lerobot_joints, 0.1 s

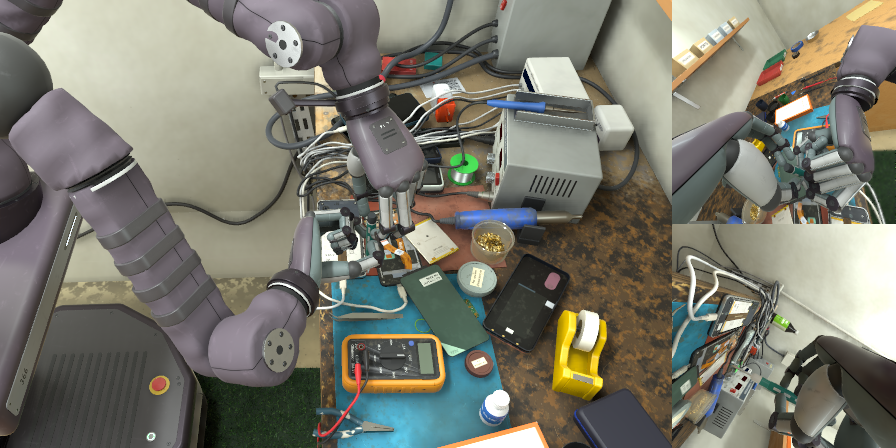R joints -46 61 -60 118 -53 -95 -50, 682 -26 928, 90 42 -15, -42 91 0, 0, tips 17 29 122, 17 52 123, 7 35 69, -9 30 61, -22 34 55. L joints -7 41 27 76 -20 45 -27, 675 -29 969, 1 0 -100, -50 86 0, 24, tips 15 -22 139, 24 -61 141, 6 -61 140, -9 -32 70, -22 -32 62. Torso joints 422. Camera 605 -506 1549, 3 63 -78, 100 -4 1
{"right_j1.pos": -45.8, "right_j2.pos": 61.2, "right_j3.pos": -60.1, "right_j4.pos": 117.9, "right_j5.pos": -52.7, "right_j6.pos": -95.2, "right_j7.pos": -50.5, "right_grip.pos": 0, "right_thumb_x.pos": 16.7, "right_thumb_y.pos": 29.3, "right_thumb_z.pos": 121.5, "right_index_x.pos": 17.3, "right_index_y.pos": 52.1, "right_index_z.pos": 123.2, "right_middle_x.pos": 6.9, "right_middle_y.pos": 34.9, "right_middle_z.pos": 69.0, "right_ring_x.pos": -8.9, "right_ring_y.pos": 30.3, "right_ring_z.pos": 60.7, "right_little_x.pos": -22.4, "right_little_y.pos": 34.2, "right_little_z.pos": 54.9, "left_j1.pos": -6.7, "left_j2.pos": 41.2, "left_j3.pos": 27.2, "left_j4.pos": 76.1, "left_j5.pos": -19.6, "left_j6.pos": 45.3, "left_j7.pos": -27.3, "left_grip.pos": 21, "left_thumb_x.pos": 15.1, "left_thumb_y.pos": -22.4, "left_thumb_z.pos": 139.3, "left_index_x.pos": 23.7, "left_index_y.pos": -61.4, "left_index_z.pos": 140.5, "left_middle_x.pos": 6.1, "left_middle_y.pos": -61.1, "left_middle_z.pos": 140.3, "left_ring_x.pos": -8.8, "left_ring_y.pos": -32.5, "left_ring_z.pos": 69.8, "left_little_x.pos": -22.0, "left_little_y.pos": -31.7, "left_little_z.pos": 62.5, "t1.pos": 422.1}

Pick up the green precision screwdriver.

{"right_j1.pos": -45.8, "right_j2.pos": 61.2, "right_j3.pos": -60.2, "right_j4.pos": 117.9, "right_j5.pos": -52.7, "right_j6.pos": -95.2, "right_j7.pos": -50.5, "right_grip.pos": 0, "right_thumb_x.pos": 17.4, "right_thumb_y.pos": 31.8, "right_thumb_z.pos": 119.9, "right_index_x.pos": 18.0, "right_index_y.pos": 47.6, "right_index_z.pos": 121.1, "right_middle_x.pos": 6.9, "right_middle_y.pos": 35.0, "right_middle_z.pos": 69.1, "right_ring_x.pos": -8.9, "right_ring_y.pos": 30.2, "right_ring_z.pos": 60.7, "right_little_x.pos": -22.4, "right_little_y.pos": 34.2, "right_little_z.pos": 54.9, "left_j1.pos": -6.4, "left_j2.pos": 41.5, "left_j3.pos": 26.9, "left_j4.pos": 77.4, "left_j5.pos": -19.7, "left_j6.pos": 43.6, "left_j7.pos": -27.5, "left_grip.pos": 21, "left_thumb_x.pos": 15.2, "left_thumb_y.pos": -22.2, "left_thumb_z.pos": 139.3, "left_index_x.pos": 23.5, "left_index_y.pos": -61.7, "left_index_z.pos": 140.5, "left_middle_x.pos": 6.3, "left_middle_y.pos": -61.1, "left_middle_z.pos": 140.2, "left_ring_x.pos": -8.2, "left_ring_y.pos": -32.2, "left_ring_z.pos": 69.8, "left_little_x.pos": -22.0, "left_little_y.pos": -31.6, "left_little_z.pos": 62.5, "t1.pos": 422.2}
